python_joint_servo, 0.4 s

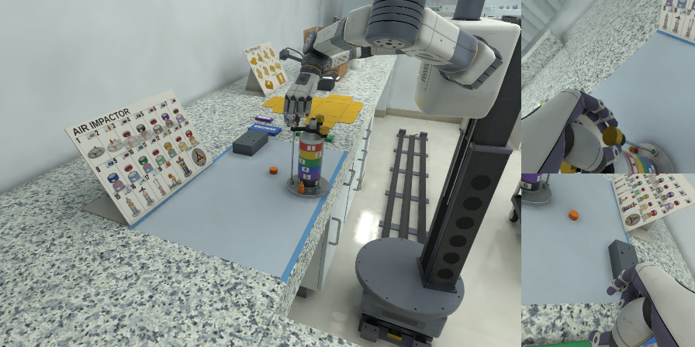R joints 76 48 -89 107 70 -48 15, 540 -110 114, 0 0 -100, 66 75 0, 37, tips 15 11 125, 15 82 125, 6 44 74, -10 40 66, -21 39 60. L joints 119 43 -122 113 80 -99 136, 512 279 232, 0 0 -100, -30 -95 0, 20, tips 15 -30 124, 24 -65 125, 6 -65 125, -10 -40 63, -21 -39 57. Torso joints 699. Base. Camera 390 1183 567, 21 -84 -49, -97 -24 0
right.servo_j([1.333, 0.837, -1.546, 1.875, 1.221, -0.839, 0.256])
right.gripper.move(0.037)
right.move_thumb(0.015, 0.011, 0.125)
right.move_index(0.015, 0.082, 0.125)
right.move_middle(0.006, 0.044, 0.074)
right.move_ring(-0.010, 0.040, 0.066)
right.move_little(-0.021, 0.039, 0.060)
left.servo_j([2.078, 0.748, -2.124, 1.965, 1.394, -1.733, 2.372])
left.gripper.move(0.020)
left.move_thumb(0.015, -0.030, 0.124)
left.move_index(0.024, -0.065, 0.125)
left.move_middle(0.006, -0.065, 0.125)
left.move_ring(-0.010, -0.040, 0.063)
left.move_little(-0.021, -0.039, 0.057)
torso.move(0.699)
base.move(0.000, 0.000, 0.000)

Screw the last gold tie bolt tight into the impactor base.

right.servo_j([1.332, 0.837, -1.547, 1.872, 1.221, -0.838, 0.255])
right.move_ring(-0.010, 0.040, 0.065)
right.move_little(-0.022, 0.039, 0.059)
left.servo_j([2.146, 1.026, -2.162, 2.172, 1.101, -1.335, 1.633])
left.gripper.move(0.005)
left.move_thumb(0.016, -0.045, 0.119)
left.move_index(0.022, -0.056, 0.122)
left.move_middle(0.006, -0.057, 0.123)
left.move_ring(-0.010, -0.040, 0.058)
left.move_little(-0.021, -0.040, 0.053)
